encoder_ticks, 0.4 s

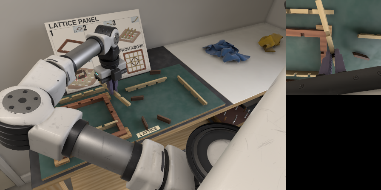R joints -38 108 89 105 73 86 -63, 707 -133 77, 0 0 -100, -7 -100 0, 8. Torso joints 582. Camera 233 204 567, 51 -55 -67, -72 -69 2
1614,3274,3062,3241,2875,3028,1336,8,582

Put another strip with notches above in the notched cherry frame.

1548,3295,3066,3274,2858,3008,1170,0,582
